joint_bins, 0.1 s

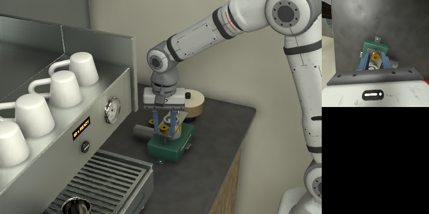R joints 12 17 111 0 52 -121, 517 -95 101, 0 0 -100, 94 33 0, 34. Torso joints 502. Base. Camera 121 906 864, 32 -78 -54, -93 -37 0

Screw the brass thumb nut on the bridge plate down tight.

128 128 128 128 128 83 79 128 128 128 128
